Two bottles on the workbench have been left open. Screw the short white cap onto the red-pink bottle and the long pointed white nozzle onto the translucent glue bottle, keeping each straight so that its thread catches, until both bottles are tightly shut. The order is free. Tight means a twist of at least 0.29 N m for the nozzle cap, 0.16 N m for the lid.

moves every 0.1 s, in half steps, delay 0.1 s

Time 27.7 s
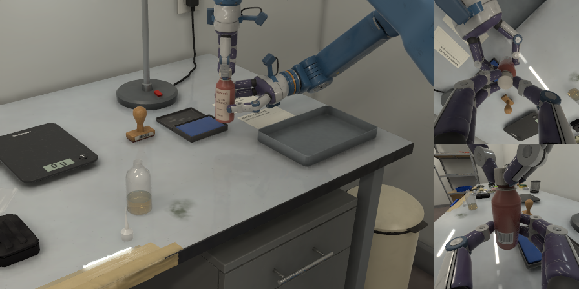C528 R505643566411514456455500589035t500474645i512527646m488526646e611581554 L504623566500600500490500400016t500517645i512484646m488484646e552540499

L504498494500542500500
L504498494500552500500
L505498491500554500500
L505498491500556500500
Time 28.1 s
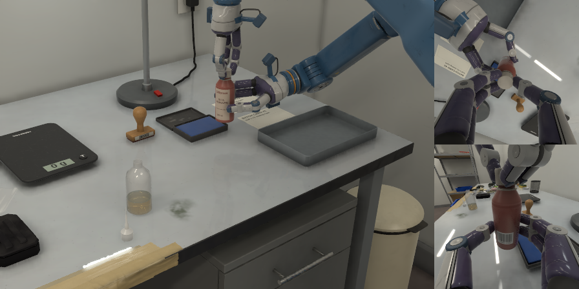C528 R505643566411514456455500589035t500474645i512527646m488526646e611581554 L504623566500600499461500408016t500517645i512484646m488484646e552540499

L506498493500554500500
L506500493500554500500
L506500493500556500500
L506498493500554500500
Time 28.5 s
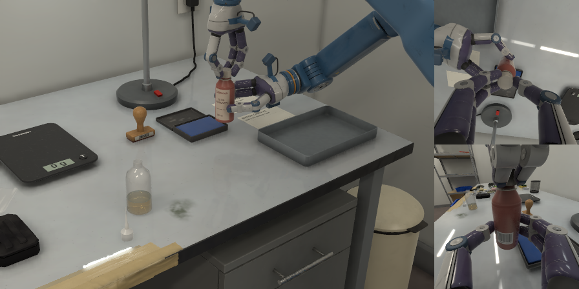C528 R505643566411514456455500589035t500474645i512527646m488526646e611581554 L503623566500600499428500430016t500517645i512484646m488484646e551540499

L506498493500554500500
L506498493500556500500
L506500493500554500500
L506500493500540500500
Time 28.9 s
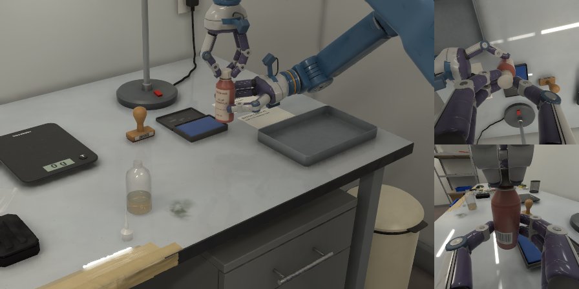C528 R505643566411514456456500590035t500473645i512526646m488526646e611581554 L503623566500600499407500463016t500517645i512483646m488485646e551541499

L506498493500528500500i500519492m500516493
R508494490500500500500 L506498493500494500500
hold
hold
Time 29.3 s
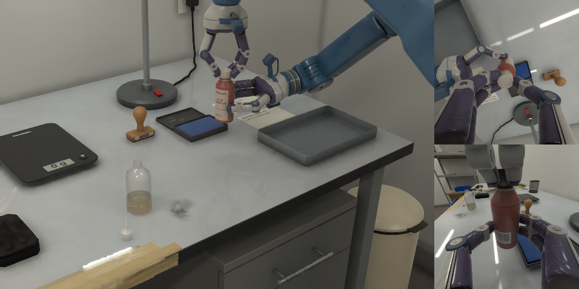C528 R505643566411515457457500590035t500473645i512526646m488525646e611580554 L503623566501600499404500471016t500517645i512483646m488485645e551541499

hold
hold
Rt500516495i500489498m500489498
Rt500504499i500497500m500497500
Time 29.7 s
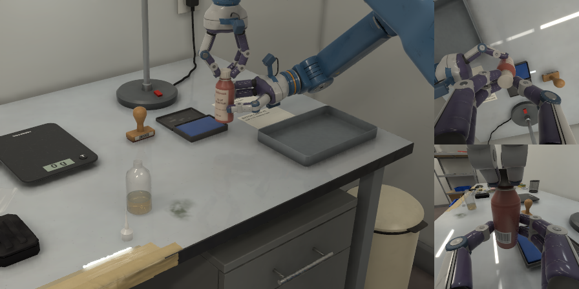C528 R505643566411515457456500590035t500473645i512526646m488526646e611580554 L503623566500600499404500471016t500517645i512483646m488485645e551541499

Rt500498500i500501500m500501500
Rt500496500i500503500m500503500
Rt500493500i500506500m500507500
Rt500484500i500516500m500517500 L507498492
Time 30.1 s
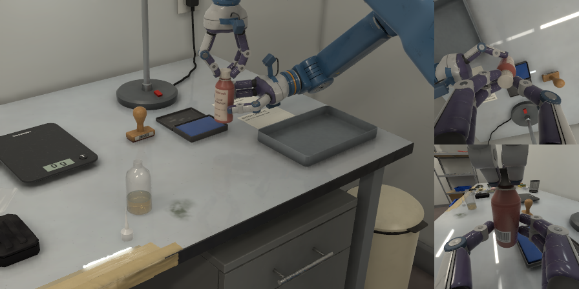C528 R505643566411515457456500590041t500470645i512529646m488528646e611580554 L503623566500600499404500471016t500517645i512483646m488485645e551541499

Rt500487500i500514500m500514500
Rt500492500i500509500m500509500
Rm500502500
hold
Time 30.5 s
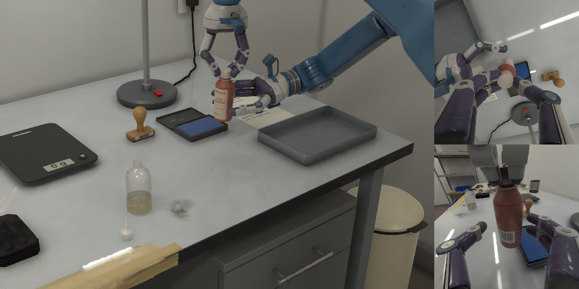C528 R505643566411515457456500590067t500457646i512542646m488542646e611580554 L503623566500600499404500471016t500517645i512483646m488485645e551541499

Lm500515494
R509492491
R513492494
R524492500
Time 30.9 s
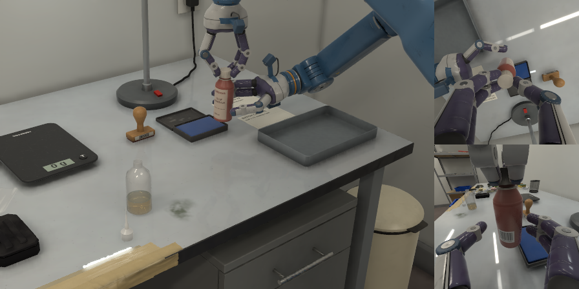C528 R506643566411515457456500590067t500457646i512542646m488542646e611580554 L503623566500600499404500471016t500517645i512483646m488485646e551541499

R541490508 L502500486
R559490519498498501500 L488498475
R570490527 L467498458500498500500
R574490527 L446498441500494500500
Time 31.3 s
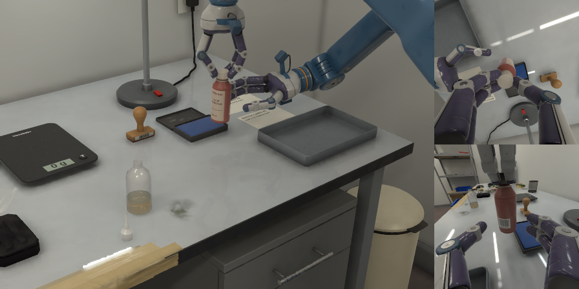C528 R514642571411514457456500590067t500457646i512542646m488542646e613576557 L501622564500600499404500471016t500517645i512483646m488485646e550541498

R570488527 L431500426501490502500
R555492519 L424498421501488502500
R536494512 L422496421501486502500
R519494502 L422498421498484501500
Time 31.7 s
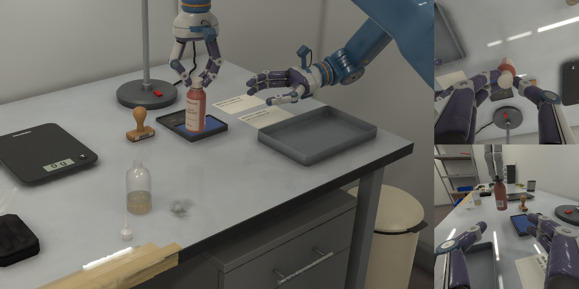C528 R527641577411514456456500590067t500457646i512542646m488542646e618569562 L486623550500600500407500464016t500517645i512483646m488485646e542539491

L424500421498484501500
L426500422498484501500
L432506424498486501500
L440528426498488501500
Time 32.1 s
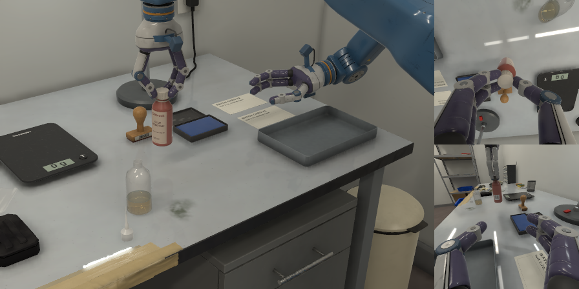C528 R528641577411514456456500590067t500457646i512542646m488542646e619569563 L468623535501600500411501454016t500517645i512483646m488485646e532542482

L455546439498492501500
R503498497 L477550460
L498538481
L510524489
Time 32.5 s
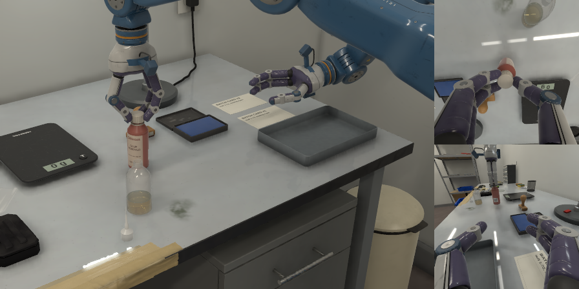C528 R527641577411514456456500590067t500457646i512542646m488542646e619569563 L459632526502600499413501450016t500517645i512483646m488485646e525551478

L511512491501498502500
L511506491
L510506489i500520491
R504496494
